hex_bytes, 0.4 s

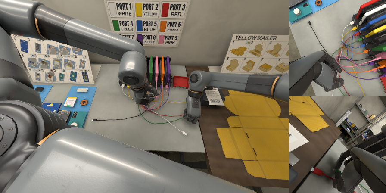R 237 566 224, -16 99 -4, -1 -4 -100, 0, tips 17 33 107, 25 56 109, 6 44 65, -13 41 58. L 38 418 271, 74 64 21, 64 -76 8, 16, tips 17 -31 124, 25 -63 125, 6 -63 124, -13 -40 67. Base. Head 18 58. Camera 577, 0 84 54, 100 0 0

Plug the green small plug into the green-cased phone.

7367E762485E6F95E4FEB7F27F480C80080080080080D7ED7FE80D7F4800800800800800800D5C800800800800800800800800800800800800800800800800800
